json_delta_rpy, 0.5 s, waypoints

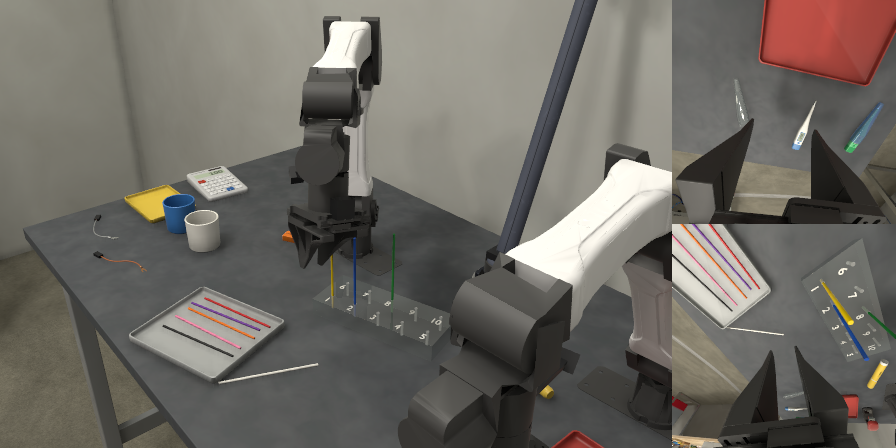R 294 -146 144, 18 13 -97, -97 19 -15, 28. L 399 296 109, -5 -1 -100, 5 100 -2, 75. Camera 822 521 655, -58 -67 -47, -75 66 -2

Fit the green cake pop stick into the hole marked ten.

{"right": {"position": {"x": -89.2, "y": 40.0, "z": 44.2}, "rotation": {"roll": 14.0, "pitch": 1.8, "yaw": -10.4}}}
